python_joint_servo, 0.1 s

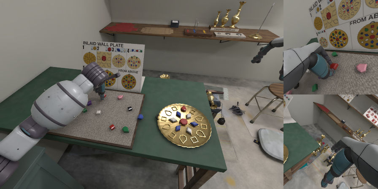R joints 55 91 -21 102 -95 64 -167, 643 -613 1140, 0 0 -100, 100 0 0, 119, tips 21 -13 152, 30 130 154, 6 130 155. L joints 71 32 -48 102 18 -98 68, 801 171 912, 3 2 -100, -89 -46 -4, 8, tips 21 -38 153, 24 -78 155, 9 -54 83. Torso joints 467. Base. Camera 206 -9 1433, 74 -8 -67, -11 -99 0
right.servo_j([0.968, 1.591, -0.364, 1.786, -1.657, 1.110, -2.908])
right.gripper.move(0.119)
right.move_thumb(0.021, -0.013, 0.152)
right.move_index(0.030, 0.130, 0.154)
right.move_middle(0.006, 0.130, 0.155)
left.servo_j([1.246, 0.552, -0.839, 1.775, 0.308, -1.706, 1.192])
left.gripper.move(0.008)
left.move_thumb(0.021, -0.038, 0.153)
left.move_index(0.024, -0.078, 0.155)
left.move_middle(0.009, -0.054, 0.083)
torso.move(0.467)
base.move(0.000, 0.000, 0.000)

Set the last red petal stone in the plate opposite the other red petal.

right.servo_j([0.968, 1.592, -0.364, 1.787, -1.656, 1.108, -2.908])
left.servo_j([1.252, 0.568, -0.852, 1.814, 0.334, -1.685, 1.164])
left.gripper.move(0.000)
left.move_thumb(0.022, -0.043, 0.152)
left.move_index(0.024, -0.072, 0.154)
left.move_middle(0.009, -0.054, 0.082)
